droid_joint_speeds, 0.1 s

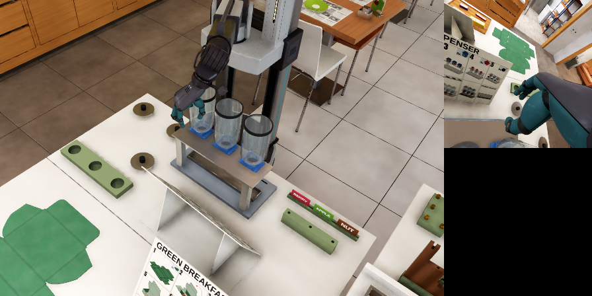R joints -33 106 227 -25 -92 54, 695 340 1139, -15 3 -99, 89 -44 -15, 49, tips 15 15 122, 24 79 123, 6 79 123, -9 31 78, -18 32 70. Torso joints 654. Base. Camera 1425 1010 2067, -55 -40 -73, -64 77 6

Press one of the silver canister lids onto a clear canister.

[0.27, -0.18, -0.115, 0.06, 0.33, -0.01, 0.54, 0.000, -0.013, -0.005, 0.000, -0.015, -0.001, 0.000, 0.000, 0.000, 0.000, 0.000, 0.000, 0.000, 0.000, 0.000, 0.000, 0.000, 0.000, 0.00]
